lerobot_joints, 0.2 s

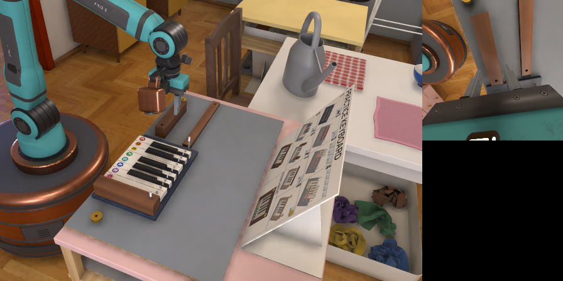R joints -5 0 107 0 72 88, 646 55 83, 0 0 -100, 99 12 0, 44. Camera 1153 -713 731, -32 70 -64, 88 47 8
{"j1.pos": -5.4, "j2.pos": 0.5, "j3.pos": 107.4, "j4.pos": -0.1, "j5.pos": 72.0, "j6.pos": 88.4, "grip.pos": 40}

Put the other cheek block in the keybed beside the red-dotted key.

{"j1.pos": -5.5, "j2.pos": 0.6, "j3.pos": 107.7, "j4.pos": -0.3, "j5.pos": 71.7, "j6.pos": 88.4, "grip.pos": 40}
